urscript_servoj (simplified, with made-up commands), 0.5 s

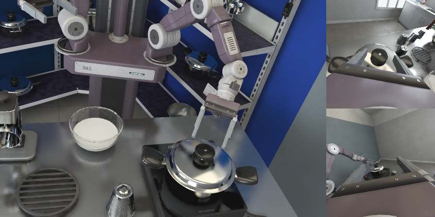R joints 69 -8 134 70 109 49, 311 -196 470, 67 74 -7, 74 -67 3, 110. L joints 34 35 100 83 44 59, 585 321 237, 76 -33 -56, -40 -92 0, 90. Torso joints 740. Camera 1380 -2 983, -77 15 -62, 5 98 17
right: servoj([1.2121, -0.1474, 2.3406, 1.2240, 1.9050, 0.8467])
right: rq_move(0)
left: servoj([0.5904, 0.6048, 1.7407, 1.4446, 0.7741, 1.0272])
left: rq_move(46)
set_torso([0.740])

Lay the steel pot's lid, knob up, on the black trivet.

right: servoj([1.2134, -0.1474, 2.3407, 1.2233, 1.9061, 0.8461])
left: servoj([0.5379, 0.7359, 1.6798, 1.5559, 0.7327, 0.9281])
